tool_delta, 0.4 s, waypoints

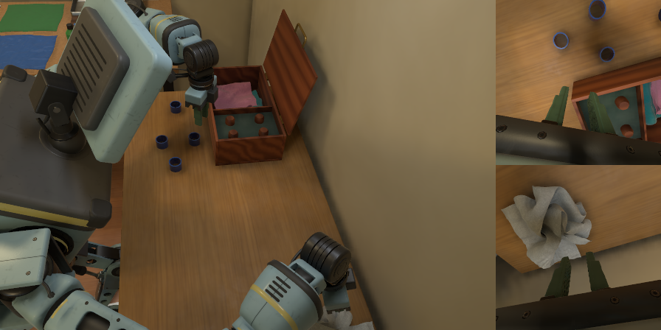R 257 826 352, 33 94 1, -6 1 100, 25. L -82 769 869, -1 100 0, 34 0 94, 30. Base. Camera 959, 5 74 67, 100 -7 0

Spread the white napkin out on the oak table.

R500501499500500500500 L500501500500500499500 B507473500
